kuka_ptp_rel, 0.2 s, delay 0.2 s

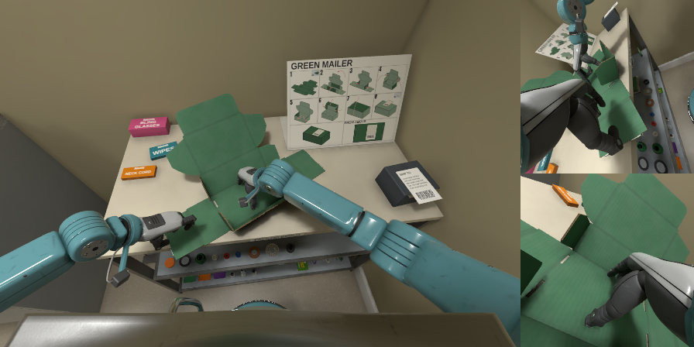R joints 38 8 -60 77 20 -54 33, 475 45 15, -7 13 -99, 89 46 -1, 60, tips 15 -5 124, 15 97 126, 6 44 74. L joints -3 58 -31 124 44 -41 -8, 324 220 48, 7 0 -100, -63 77 -4, 28, tips 16 -17 108, 16 -76 107, 6 -44 74. Torso joints 378. Base. Head 0 54. Camera 117 0 624, 58 0 -81, 0 -100 0

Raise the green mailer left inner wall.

R: PTP_REL {A1 -0.02, A2 0.03, A3 0.01, A4 0.07, A5 -0.01, A6 -0.01, A7 0.01}
R: GRIP(45.0)
R: SET_index({index_x 0.1, index_y 0.6, index_z -0.9})
L: PTP_REL {A1 0.17, A2 1.24, A3 -0.65, A4 -1.73, A5 3.38, A6 2.80, A7 -2.70}
L: GRIP(28.4)
